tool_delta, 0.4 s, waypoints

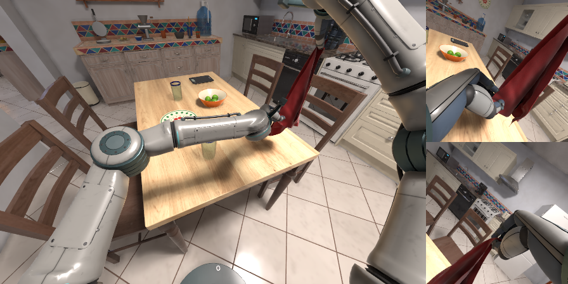R 322 79 504, 33 89 31, 67 -45 59, 0, tips 15 46 119, 21 57 122, 4 55 122, -13 52 120, -28 54 107. L 269 314 481, 88 42 23, 25 0 -97, 5, tips 16 -39 121, 21 -60 122, 4 -59 123, -13 -59 119, -28 -62 108. Camera 540, 0 69 73, 100 0 0

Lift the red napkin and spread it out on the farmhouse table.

R501500501t502506497i500492498m500500500r500501500l500500500 L500501500500500500497t500497499i500503499m500503500r500503500l500503500
